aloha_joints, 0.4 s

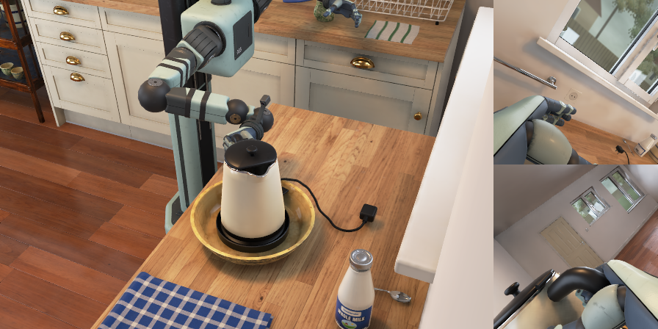R joints 143 88 28 112 14 111 24, 418 -616 180, 64 -76 11, -76 -64 3, 16, tips 13 3 105, 17 32 61, 5 32 58, -9 30 54. L joints 143 62 50 137 4 17 23, 451 50 268, 11 -99 -10, -99 -11 5, 81, tips 13 10 103, 18 -89 104, 3 -89 105, -11 -90 102. Torso joints 687. Camera 892 -1557 951, -35 71 -61, 91 42 -3
[2.492, 1.091, 0.869, 2.383, 0.065, 0.298, 0.403, 1.00, 0.013, 0.010, 0.103, 0.018, -0.089, 0.104, 0.003, -0.089, 0.105, -0.011, -0.090, 0.102, 2.498, 1.539, 0.483, 1.958, 0.236, 1.946, 0.425, 0.20, 0.013, 0.003, 0.105, 0.017, 0.032, 0.061, 0.005, 0.032, 0.058, -0.009, 0.030, 0.054, 0.687]

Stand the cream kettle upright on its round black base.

[2.492, 1.091, 0.869, 2.382, 0.065, 0.297, 0.403, 1.00, 0.013, 0.010, 0.103, 0.018, -0.089, 0.104, 0.003, -0.089, 0.105, -0.011, -0.090, 0.102, 2.499, 1.541, 0.478, 1.967, 0.252, 1.957, 0.449, 0.98, 0.013, -0.010, 0.104, 0.018, 0.085, 0.104, 0.003, 0.078, 0.105, -0.012, 0.081, 0.101, 0.687]
